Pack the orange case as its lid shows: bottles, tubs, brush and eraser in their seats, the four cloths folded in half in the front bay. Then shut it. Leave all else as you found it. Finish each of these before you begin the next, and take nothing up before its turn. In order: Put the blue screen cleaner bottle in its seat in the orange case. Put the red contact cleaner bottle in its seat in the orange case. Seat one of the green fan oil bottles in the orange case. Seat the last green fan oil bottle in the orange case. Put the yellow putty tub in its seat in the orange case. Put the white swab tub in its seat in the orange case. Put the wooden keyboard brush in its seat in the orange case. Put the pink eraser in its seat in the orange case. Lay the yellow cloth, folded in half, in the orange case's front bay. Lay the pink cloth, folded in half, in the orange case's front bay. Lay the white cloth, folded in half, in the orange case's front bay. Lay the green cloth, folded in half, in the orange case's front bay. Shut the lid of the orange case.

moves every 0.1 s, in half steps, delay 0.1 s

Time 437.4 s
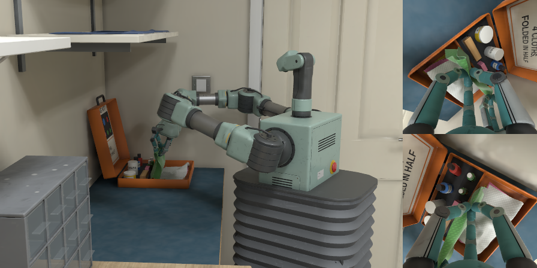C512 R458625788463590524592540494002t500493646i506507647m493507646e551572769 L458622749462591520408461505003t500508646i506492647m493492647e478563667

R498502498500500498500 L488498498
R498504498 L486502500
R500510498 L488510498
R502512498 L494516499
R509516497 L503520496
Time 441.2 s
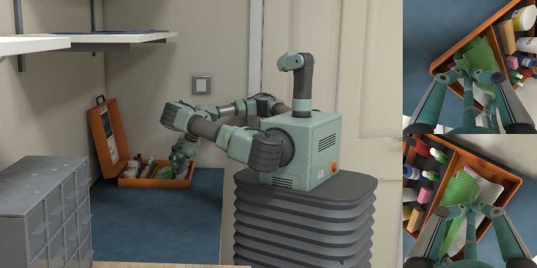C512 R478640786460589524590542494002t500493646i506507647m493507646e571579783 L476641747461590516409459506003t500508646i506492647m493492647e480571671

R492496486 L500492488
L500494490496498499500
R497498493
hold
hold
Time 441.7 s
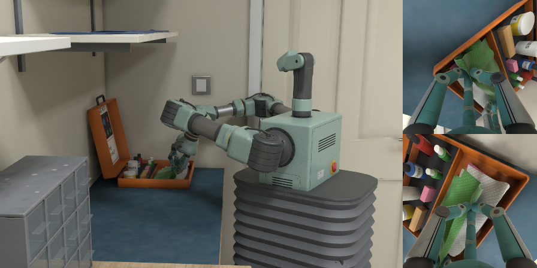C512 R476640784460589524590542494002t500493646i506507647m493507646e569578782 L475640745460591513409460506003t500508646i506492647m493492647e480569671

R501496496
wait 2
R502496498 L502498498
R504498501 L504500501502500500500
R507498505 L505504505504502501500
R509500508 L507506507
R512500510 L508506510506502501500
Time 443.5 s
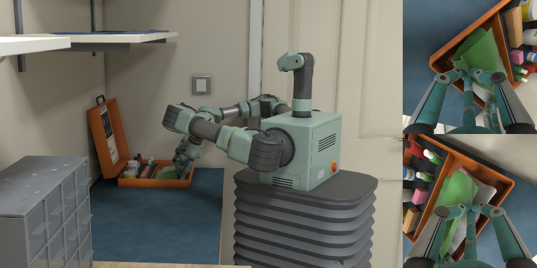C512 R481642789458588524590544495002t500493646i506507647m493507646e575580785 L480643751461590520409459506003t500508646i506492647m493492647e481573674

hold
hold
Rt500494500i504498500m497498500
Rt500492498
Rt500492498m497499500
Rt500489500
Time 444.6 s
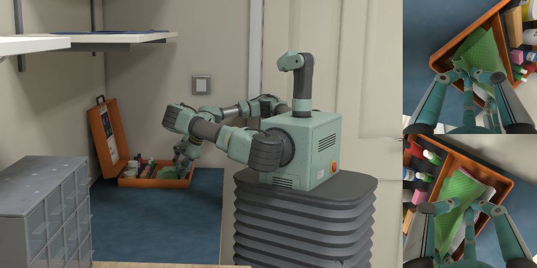C512 R481642789458588524590544495022t500467647i510505647m490506647e575580785 L480643750461590520409459506003t500508646i506492647m493492647e481573673

hold
hold
Lt500508498i504502500m497502500
hold
Lt500509499
Lt500514502
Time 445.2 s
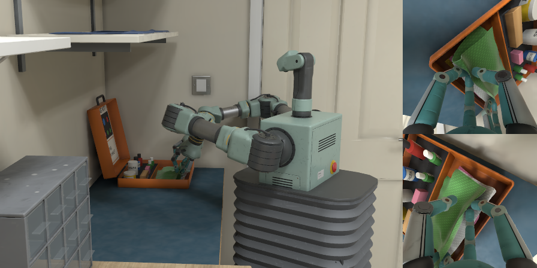C512 R481642789458588524590544495023t500464647i510505647m490506647e575580785 L480643750461590520409459506008t500514644i509494647m491494647e481573673

Lt500516502
Lt500516502
Lt500511501
hold
hold
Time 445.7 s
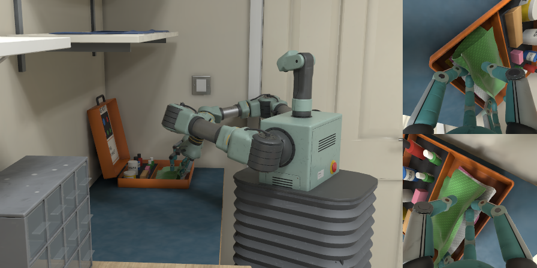C512 R481642789458588524590544495023t500464647i510505647m490506647e575580785 L480643750461590520409459506022t500534647i510494647m490494647e481573673

hold
R503494496 L503494496500500498500
R507490497500500498500 L507490497
R511484496499500496500 L509482497501500496500
R515478497499500494500 L511476496499500494500
R514472499499500492500 L511470496499500492500
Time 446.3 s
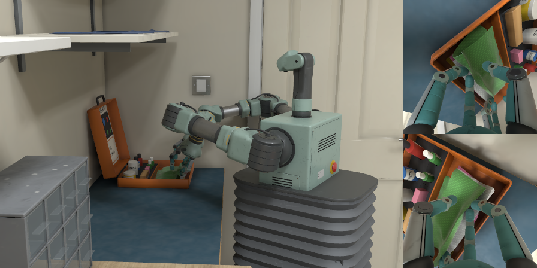C512 R482641789460588523590543495023t500464647i510505647m490506647e575579785 L480642751462590520409460506023t500536647i510494647m490494647e481573673

R513468498499500492500 L509466495499500492500
R506464499500500490500 L504464499499502492500
R502464500500500490500 L498464500499500492500
R498462502500500488500 L492466501499500492500
R496462501500502488500 L486468500499500492500
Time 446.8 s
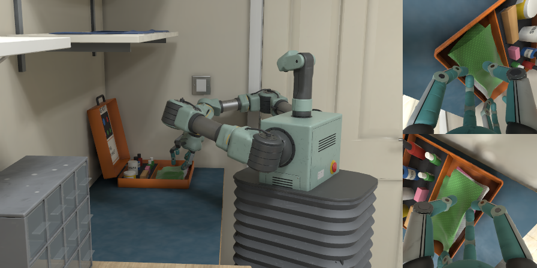C512 R484635789465591523593537494023t500464647i510505647m490506647e575575784 L481636751467592520406465506023t500536647i510494647m490494647e481570672

R492462501498502487500 L480470500
R492462501498500487500 L476472500501500494500
R490464500498500487500 L474474499501500496500
R492466501500500488500 L476476500501500496500
R492472501500500490500 L480480500
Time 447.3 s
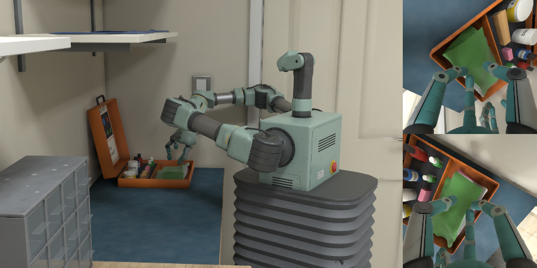C512 R482628790474594522596528494023t500464647i510505647m490506647e569569781 L477631751471594519405470506023t500536647i510494647m490494647e480568671

R496478499 L486486500500500498500
R498486498501500496500 L492490499500500498500
L496494497
hold
hold
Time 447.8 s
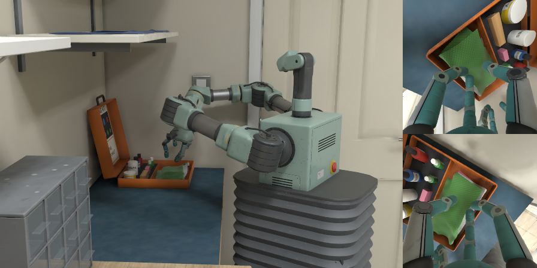C512 R482625791478595522597524494023t500464647i510505647m490506647e566566778 L475629752473594519405471507023t500536647i510494647m490494647e480567670

hold
Rt500504501i500501501m500500501
Rt500520502i498501502m499500503
Rt500541499i501504506m499500505
Rt500556488i508509508m496502507
Rt500548483i500504505m496502506
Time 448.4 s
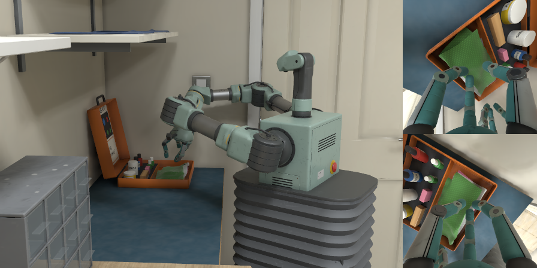C512 R482625791478595522597524494008t500492649i511509651m488507651e566566778 L474629752473594519405471506023t500536647i510494647m490494647e480567670

Rt500529485m493504504
Ri495498500m500499501
Rt500502499i497498499m502498499
Rt500493505i494495492m511493490
Rt500484510i499496475m505498476
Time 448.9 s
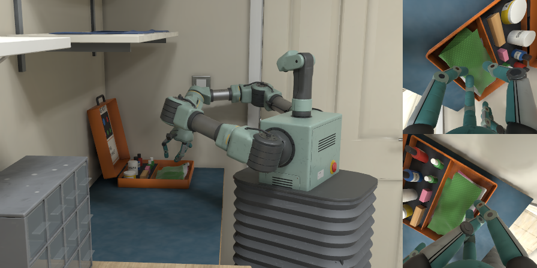C512 R482625791478595522597524494025t500529634i510511654m485508655e566566778 L474629752473594519405471506023t500536647i510494647m490494647e480567670

Rt500474512i503497461m498502460
Rt500478509i510503462m492506465
Rt500479509i507505474
Rt500486507i501504489m499503486
Rt500495501i503502497m498502494
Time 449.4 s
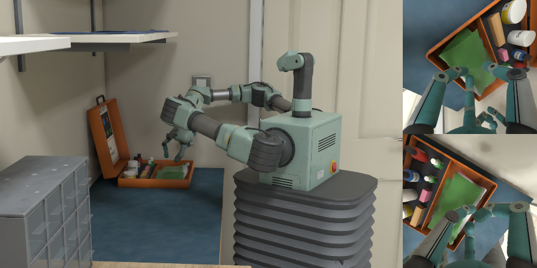C512 R482625791478595522597524494008t500502646i515509610m485508611e566566778 L474629752473594519405471506023t500536647i510494647m490494647e480567670

Ri501501498
R498498498m499501499
R495500495 L501496494
R489506494498500502500 L502496490
R483510491 L500494486
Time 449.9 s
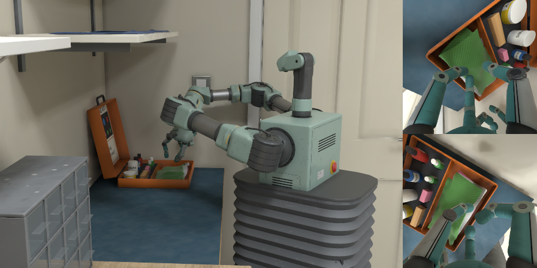C512 R481626791477595522597524494009t500500646i516509608m484510608e565567778 L475628751473594519405471506023t500536647i510494647m490494647e480567670

R477514490497500504500 L501492484
R474516487497498504500 L499492482
R472518487495498503500 L499492482
R472520487495498503500 L501492482
R470520487495498503500 L501490482
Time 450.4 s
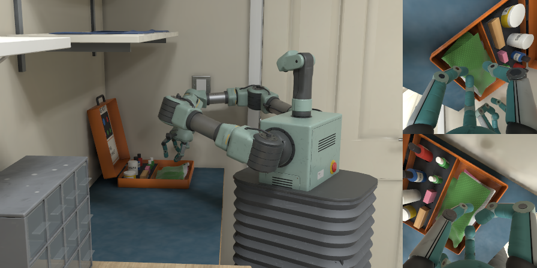C512 R476629789476595519596526494009t500500646i516509608m484510608e562569777 L474628749473594520405471507023t500536647i510494647m490494647e479566668

R470520487 L500490480
R470520487497500504500 L500490480
R470520485495500503500 L500492480
R470520487495498505500 L502492480
R472522487495498505500 L502492480
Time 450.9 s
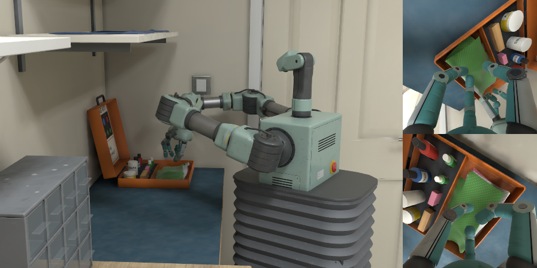C512 R469634787474595516596528493009t500500646i516509608m484510608e556573774 L474626746473594520405471506023t500536647i510494647m490494647e477564665

R475524490 L501490482
R480528488497498504500 L501492482
R481530491497498504500 L499492482
R485532491495498503500 L500492480
R489534492 L500490480
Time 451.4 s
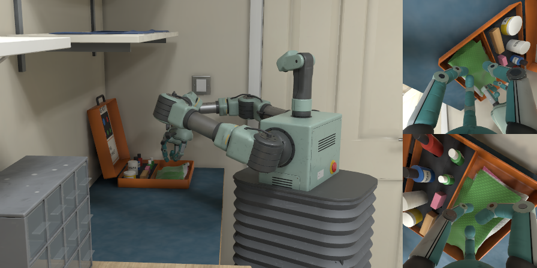C512 R464640785471595513595530494009t500500646i516509608m484510608e552578771 L474625742473594520405471506023t500536647i510494647m490494647e475563662

R491536492496500501500 L502490480
R493536493498500502500 L501492482
R495534495 L501492482
R499528496 L501492484
R501522496 L500494488
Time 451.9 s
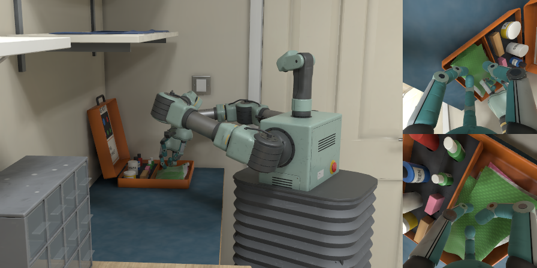C512 R462648784470595511595531494009t500500646i516509608m484510608e550584770 L474624739473594520405471506023t500536647i510494647m490494647e474562659

R501512496 L501494492
L501496494
hold
hold
Rt500500501
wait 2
R503498496
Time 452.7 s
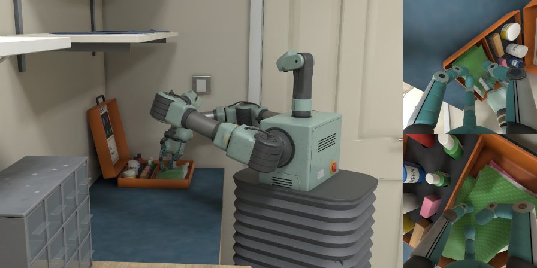C512 R462650784470595511595531494009t500501647i516509608m484510608e550586770 L474623738473594519405471506023t500536647i510494647m490494647e473561658

R503498494
R502498490t500499500
R500498488
R500496486
R499496484
R499496484
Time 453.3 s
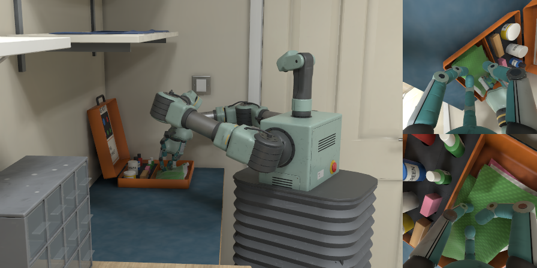C512 R462650783470595511595531494009t500500647i516509608m484510608e550586770 L474623738473594519405471506023t500536647i510494647m490494647e473561658

R499496484
R499494484
R499494484
R499494484
R499494484
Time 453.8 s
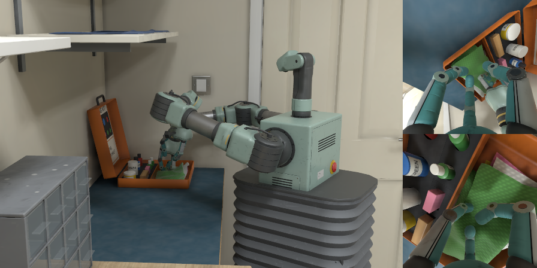C512 R461650780470595511595531494009t500500647i516509608m484510608e549585769 L474623738473594519405471506023t500536647i510494647m490494647e473561658

R499494484
R499494486
R500494488
hold
hold
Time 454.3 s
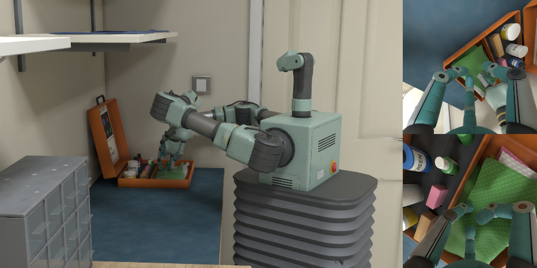C512 R460650778470595511595531494009t500500647i516509608m484510608e549585769 L474623738473594519405471506023t500536647i510494647m490494647e473561658

R503496496
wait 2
R501496494
R500494490
R499486486
R499480484
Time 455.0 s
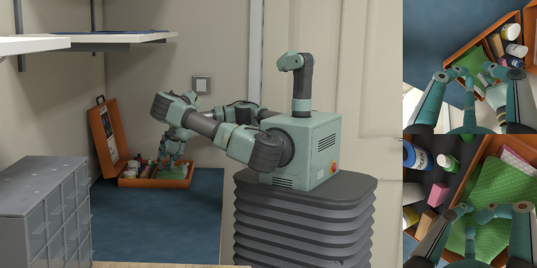C512 R460649777470595511595531494009t500500647i516509608m484510608e549585769 L474623738473594519405471506023t500536647i510494647m490494647e473561658

R502470488
R505466495
R510464502
R513464506
R515466509502500500500
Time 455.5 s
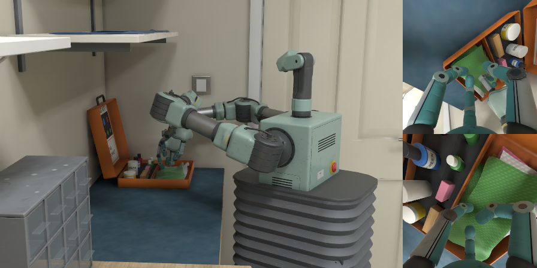C512 R461643776470595511595531494009t500500647i516509608m484510608e549581769 L474623738473594519405471506023t500536647i510494647m490494647e473561658

R518468513504500501500
R520470516504500499500
R522470516504502499500
R522472516504502499500
R522472516506502499500
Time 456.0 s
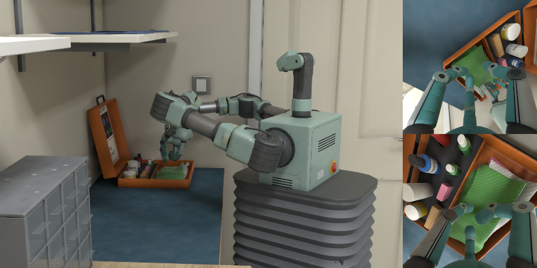C512 R464637779470595513595531494009t500500647i516509608m484510608e553577771 L474623738473594519405471506023t500536647i510494647m490494647e473561658

R522472516
R523472516506502501500
R523472516
R521472518506502501500
R521472518
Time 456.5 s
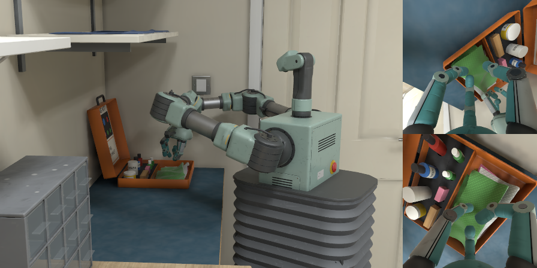C512 R468633783470594517595531494009t500500647i516509608m484510608e556573774 L474623738473594519405471506023t500536647i510494647m490494647e473561658

R522474516504502499500
R522472516504502499500
R522472516506502499500
R520474516
R518476515504500499500
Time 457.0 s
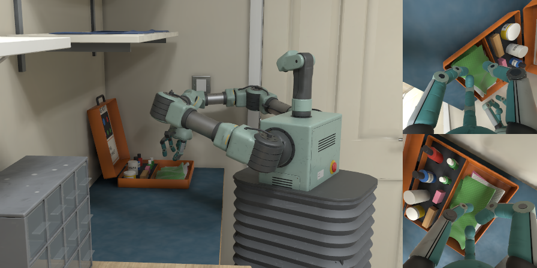C512 R472628787471593520595531494009t500500647i516509608m484510608e560570776 L474623738473594519405471506023t500536647i510494647m490494647e473561658

R514480513
R513484508
R508490503502502500500
hold
hold
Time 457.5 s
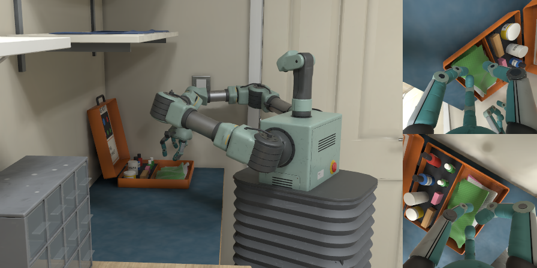C512 R474625790471593522595531494009t500500647i516509608m484510608e563568777 L474623738473594519405471506023t500536647i510494647m490494647e473561658

hold
L498500500500498500500
L495502503498498502500
L491508506
L486512510
L481516513498500502500
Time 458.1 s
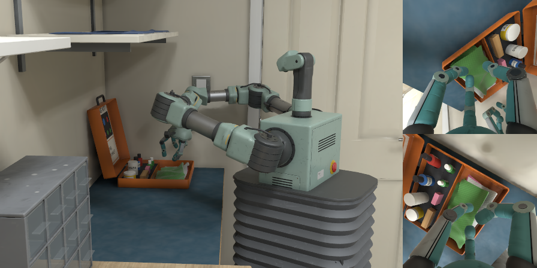C512 R474625790471593522595531494009t500500647i516509608m484510608e563568777 L473624739472594518405471506023t500536647i510494647m490494647e474562659

L479516517
L477518516498498502500
L476518518498498502500
L478518518498498502500
L478518518498498502500
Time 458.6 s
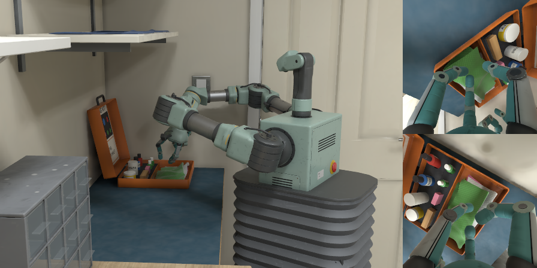C512 R474625790471593522595531494009t500500647i516509608m484510608e563568777 L469628742471594516405470506023t500536647i510494647m490494647e475565663

R503496496 L479518517498498502500
L479520517496500501500
L479520515
L481522515498500502500
L483526513498498502500
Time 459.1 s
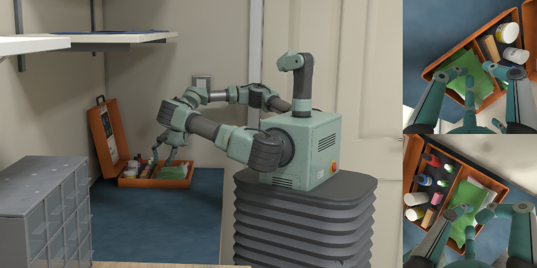C512 R475625790471593522595531494009t500500647i516509608m484510608e563567777 L464633747471595514405470506023t500536647i510494647m490494647e478569668

L485528514496498501500
L487528514496498501500
L488528512
L488528512498498502500
L488528512498498502500
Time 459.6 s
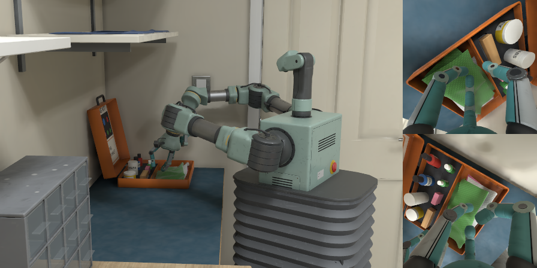C512 R475625790471593522595531494009t500500647i516509608m484510608e563567777 L461639750470595511405469506023t500536647i510494647m490494647e481574673

L488530510
L492532509498500500500
L493530503498500500500
L498528502
L498522498
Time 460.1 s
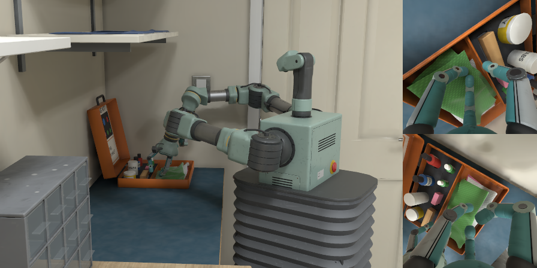C512 R475625790471593522595531494009t500500647i516509608m484510608e563567777 L458645753470595509405469506023t500536647i510494647m490494647e484579677

L500516498
hold
hold
hold
hold
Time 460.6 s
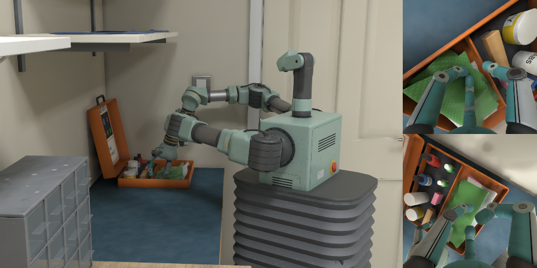C512 R475624790471593522595531494009t500500647i516509608m484510608e563567777 L458649753470595508405469506023t500536647i510495646m490494647e485582678

hold
hold
L501500494
L501498492
L502498490
L504498489
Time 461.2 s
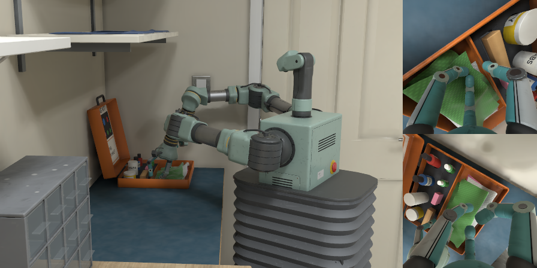C512 R475625790471593522595531494009t500500647i516509608m484510608e563567777 L458649753470595508405469506023t500536647i510495646m490494647e485582678

L504498487
L505498485
L505498485
L505498485
L504498487
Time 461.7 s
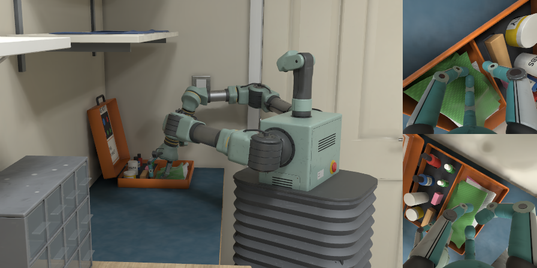C512 R475625790471593522595531494009t500500647i516509608m484510608e563567777 L459649751470595508405469506023t500536647i510495646m490494647e483581676

L505498485
L504498487
L504498487
L504498489
Lt500500499
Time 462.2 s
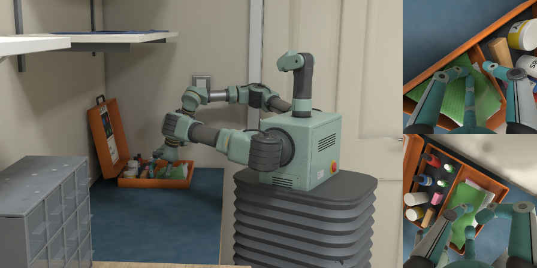C512 R475625790471593522595531494009t500500647i516509608m484510608e563567777 L459649749470595509405469506023t500536647i510495646m490494647e481580674

L501498492t500499499
Lt500499499
hold
Lt500501501
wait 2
L501492496
L502486498t500499500
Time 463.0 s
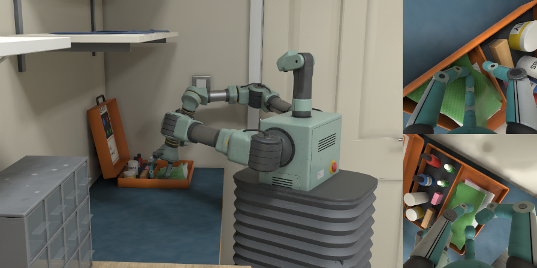C512 R475625790471593522595531494009t500500647i516509608m484510608e563567777 L459649748470595508405469506023t500536647i510495646m490494647e480580673

L502474498502502500500
L504464501
L506456499
L508454499
L514454500502500500500
